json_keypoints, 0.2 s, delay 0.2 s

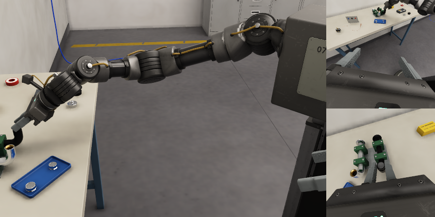R 629 -770 106, 53 -58 -62, -73 -69 1, 23. L 510 56 298, 18 -82 -54, -98 -10 -18, 110. Camera 1054 146 717, -67 -53 -52, -63 78 1
{"right": {"points": [565.0, -701.0, 180.1, 644.7, -755.3, 105.5, 613.5, -784.7, 105.9]}, "left": {"points": [489.0, 155.0, 362.7, 446.7, 49.9, 286.6, 574.1, 62.4, 309.7]}}

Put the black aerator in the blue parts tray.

{"right": {"points": [539.2, -756.4, 182.5, 633.3, -762.2, 107.6, 630.1, -781.9, 107.7]}, "left": {"points": [490.3, 154.4, 362.5, 448.0, 49.3, 286.4, 575.4, 61.8, 309.4]}}
